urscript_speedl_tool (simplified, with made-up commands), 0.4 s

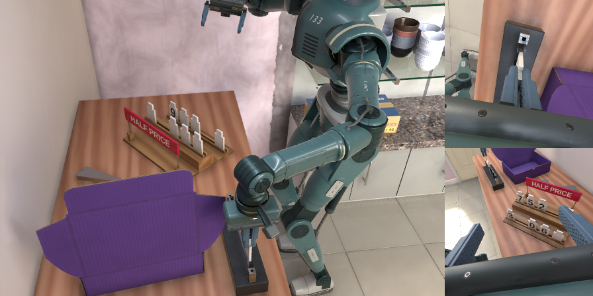R -4 598 1423, -20 43 -88, -98 -14 15, 110. L 58 789 673, 0 100 6, -98 1 -19, 5. Base. Camera 925, 0 61 79, 100 0 0

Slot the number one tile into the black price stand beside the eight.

right: speedl(in_tool([0.000, 0.000, 0.000, 0.00, 0.00, 0.00]), a=5)
right: rq_move(0)
left: speedl(in_tool([0.005, 0.000, 0.074, 0.00, 0.00, 0.00]), a=5)
left: rq_move(255)
set_base([0.000, 0.000, 0.000])
